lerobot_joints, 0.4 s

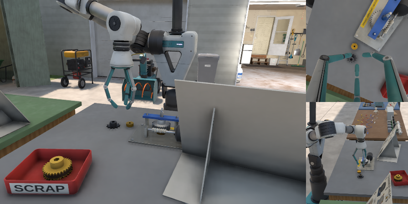R joints 133 36 -117 132 109 -69 76, 465 -83 101, 0 0 -100, 99 15 0, 40, tips 0 -27 199, 23 14 200, -23 13 199. Torso joints 246. Base. Camera 1068 273 340, -89 -34 -31, -37 93 3
{"j1.pos": 133.1, "j2.pos": 36.4, "j3.pos": -117.0, "j4.pos": 131.6, "j5.pos": 108.9, "j6.pos": -69.0, "j7.pos": 76.2, "grip.pos": 23, "thumb_x.pos": 0.0, "thumb_y.pos": -26.5, "thumb_z.pos": 199.4, "index_x.pos": 22.9, "index_y.pos": 13.6, "index_z.pos": 199.5, "middle_x.pos": -22.8, "middle_y.pos": 13.2, "middle_z.pos": 199.3, "t1.pos": 246.1, "forward.pos": 0.0, "left.pos": 0.0, "turn_left.pos": 0.0}

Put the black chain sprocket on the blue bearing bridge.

{"j1.pos": 129.9, "j2.pos": 42.4, "j3.pos": -122.8, "j4.pos": 134.5, "j5.pos": 100.3, "j6.pos": -67.5, "j7.pos": 74.3, "grip.pos": 23, "thumb_x.pos": 0.0, "thumb_y.pos": -26.8, "thumb_z.pos": 199.5, "index_x.pos": 22.9, "index_y.pos": 13.8, "index_z.pos": 199.7, "middle_x.pos": -23.1, "middle_y.pos": 13.5, "middle_z.pos": 199.4, "t1.pos": 246.0, "forward.pos": 0.0, "left.pos": 0.1, "turn_left.pos": 0.0}
